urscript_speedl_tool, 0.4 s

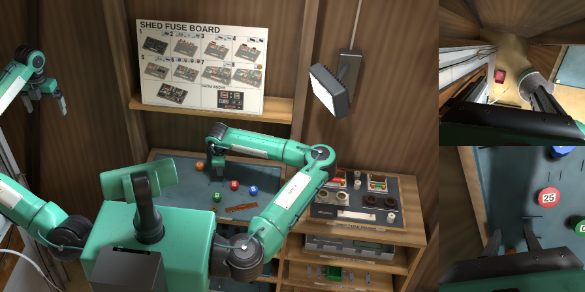R -20 1339 1277, 3 98 21, -6 21 -97, 46. L -608 1046 1277, 0 100 0, 99 0 -15, 110. Base. Camera 1387, -1 69 72, 100 2 0

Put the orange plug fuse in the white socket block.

speedl(in_tool([-0.104, -0.045, 0.029, -0.15, -0.02, -0.25]), a=5) # right
rq_move(148) # right
speedl(in_tool([0.000, -0.001, 0.000, 0.00, 0.00, 0.00]), a=5) # left
rq_move(0) # left
set_base([0.000, 0.000, 0.000])
